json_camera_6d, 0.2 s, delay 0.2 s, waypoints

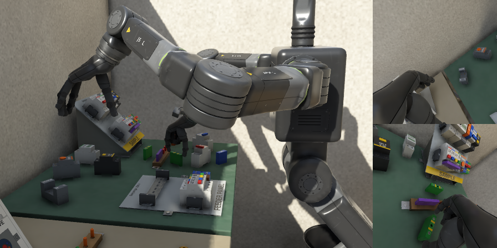R -36 97 1323, -1 97 24, -72 -17 67, 42, tips 15 8 124, 15 87 126, 6 43 74, -10 40 66, -21 39 60. L -230 -32 869, -1 97 23, 99 4 -16, 96, tips 15 12 123, 21 -106 124, 4 -106 125, -13 -107 122, -28 -104 102. Base. Camera 458, 1 -97 -23
{"right": {"position": [-0.036, 0.097, 1.323], "rotation": [-0.692, 0.166, -0.703, -0.722, -0.171, 0.670], "gripper": 0.042, "thumb": [0.015, 0.008, 0.124], "index": [0.015, 0.087, 0.126], "middle": [0.006, 0.043, 0.074], "ring": [-0.010, 0.040, 0.066], "little": [-0.021, 0.039, 0.060]}, "left": {"position": [-0.230, -0.032, 0.869], "rotation": [0.162, -0.228, 0.960, 0.987, 0.044, -0.156], "gripper": 0.096, "thumb": [0.015, 0.012, 0.123], "index": [0.021, -0.106, 0.124], "middle": [0.004, -0.106, 0.125], "ring": [-0.013, -0.107, 0.122], "little": [-0.028, -0.104, 0.102]}, "base": [0.000, 0.000, 0.000]}

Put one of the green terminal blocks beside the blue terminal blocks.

{"right": {"position": [-0.037, 0.108, 1.326], "rotation": [-0.685, 0.164, -0.710, -0.729, -0.165, 0.665], "gripper": 0.033, "thumb": [0.015, 0.013, 0.124], "index": [0.015, 0.080, 0.126], "middle": [0.006, 0.043, 0.074], "ring": [-0.010, 0.041, 0.065], "little": [-0.021, 0.039, 0.060]}, "left": {"position": [-0.229, -0.032, 0.868], "rotation": [0.162, -0.227, 0.960, 0.987, 0.045, -0.156], "gripper": 0.096, "thumb": [0.015, 0.012, 0.123], "index": [0.021, -0.106, 0.124], "middle": [0.004, -0.106, 0.125], "ring": [-0.013, -0.107, 0.122], "little": [-0.028, -0.104, 0.102]}, "base": [0.000, 0.000, 0.000]}
